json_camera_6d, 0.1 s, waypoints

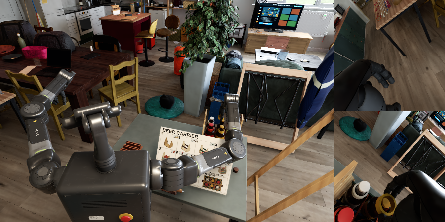R 352 38 1261, -5 82 57, 23 -55 80, 35, tips 15 21 124, 24 71 125, 6 71 125, -10 43 56, -22 42 51. L -679 -54 1238, -2 81 59, 99 11 -12, 37, tips 15 -21 125, 24 -73 125, 6 -72 125, -10 -40 66, -21 -39 59. Base. Camera 993, 1 -81 -59
{"right": {"position": [0.352, 0.038, 1.261], "rotation": [-0.973, -0.169, 0.159, 0.227, -0.551, 0.803], "gripper": 0.035, "thumb": [0.015, 0.021, 0.124], "index": [0.024, 0.071, 0.125], "middle": [0.006, 0.071, 0.125], "ring": [-0.010, 0.043, 0.056], "little": [-0.022, 0.042, 0.051]}, "left": {"position": [-0.679, -0.054, 1.238], "rotation": [0.158, -0.576, 0.802, 0.987, 0.108, -0.117], "gripper": 0.037, "thumb": [0.015, -0.021, 0.125], "index": [0.024, -0.073, 0.125], "middle": [0.006, -0.072, 0.125], "ring": [-0.010, -0.040, 0.066], "little": [-0.021, -0.039, 0.059]}, "base": [0.000, 0.000, 0.000]}

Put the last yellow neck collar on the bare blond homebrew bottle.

{"right": {"position": [0.369, 0.038, 1.283], "rotation": [-0.967, -0.178, 0.185, 0.253, -0.548, 0.797], "gripper": 0.021, "thumb": [0.016, 0.033, 0.122], "index": [0.023, 0.065, 0.124], "middle": [0.006, 0.067, 0.124], "ring": [-0.011, 0.043, 0.056], "little": [-0.022, 0.042, 0.051]}, "left": {"position": [-0.680, -0.054, 1.239], "rotation": [0.158, -0.576, 0.802, 0.987, 0.100, -0.123], "gripper": 0.038, "thumb": [0.015, -0.021, 0.125], "index": [0.024, -0.074, 0.125], "middle": [0.006, -0.073, 0.126], "ring": [-0.010, -0.040, 0.064], "little": [-0.021, -0.039, 0.058]}, "base": [0.000, 0.000, 0.000]}
